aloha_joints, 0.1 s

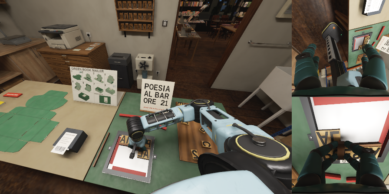R joints 55 37 -86 121 57 -90 30, 326 -81 63, 0 -1 -100, 60 80 -1, 13, tips 19 -12 131, 19 17 131, -19 15 131, -19 -14 131. L joints 95 119 -71 117 -57 110 -36, 245 434 349, 0 -39 -92, 72 -64 27, 112, tips 19 66 131, 19 -66 131, -19 -66 131, -19 66 131. Torso joints 800. Base. Camera 127 -33 654, 65 -30 -70, -42 -91 0
[1.649, 2.071, -1.242, 2.046, -0.991, 1.912, -0.621, 1.00, 0.019, 0.066, 0.131, 0.019, -0.066, 0.131, -0.019, -0.066, 0.131, -0.019, 0.066, 0.131, 0.955, 0.645, -1.500, 2.106, 0.996, -1.570, 0.524, 0.11, 0.019, -0.012, 0.131, 0.019, 0.017, 0.131, -0.019, 0.015, 0.131, -0.019, -0.014, 0.131, 0.800, 0.000, 0.000, 0.000]

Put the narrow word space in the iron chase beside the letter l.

[1.650, 2.071, -1.240, 2.048, -0.988, 1.912, -0.619, 1.00, 0.019, 0.066, 0.131, 0.019, -0.066, 0.131, -0.019, -0.066, 0.131, -0.019, 0.066, 0.131, 0.949, 0.488, -1.524, 2.015, 0.968, -1.584, 0.544, 0.00, 0.019, -0.002, 0.127, 0.019, 0.001, 0.125, -0.019, 0.002, 0.125, -0.019, 0.000, 0.125, 0.800, 0.000, 0.000, 0.000]
